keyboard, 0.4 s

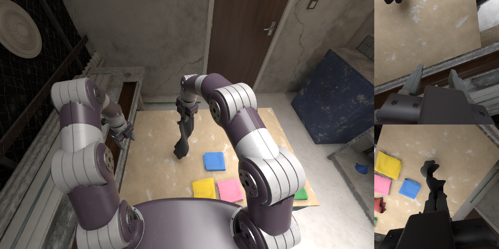R -12 603 508, -11 99 7, -69 -13 71, 7. L -303 706 430, 2 100 -8, -48 -6 -87, 60. Base. Head 0 52. Camera 1805, 0 79 62, 100 0 0

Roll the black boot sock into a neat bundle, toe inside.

R> d19 w11 q13 l2 x1
